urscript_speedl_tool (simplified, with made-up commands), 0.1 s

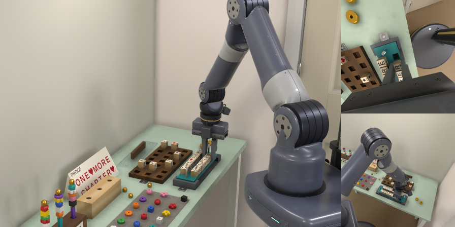R 142 792 1732, 0 100 0, 92 0 -40, 19. Base. Camera 836, 1 35 94, 100 -2 0

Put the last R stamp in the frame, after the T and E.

speedl(in_tool([0.000, 0.000, 0.000, 0.00, 0.00, 0.00]), a=5)
rq_move(177)
set_base([0.000, 0.000, 0.00])
